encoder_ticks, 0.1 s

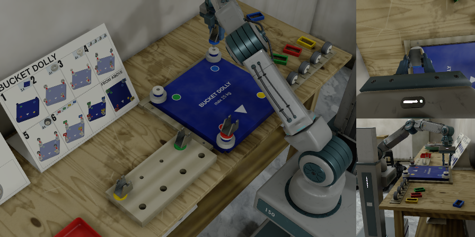R joints 88 51 -48 61 28 75 52, -196 -602 138, -17 -1 -99, -1 100 0, 32. Torso joints 452. Base. Camera 955 283 1200, -51 -47 -72, -69 73 1
3045,2632,1499,2740,2371,2902,2640,32,452,0,0,2048

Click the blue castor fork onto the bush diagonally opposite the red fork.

3044,2634,1500,2749,2372,2892,2637,19,452,0,0,2048
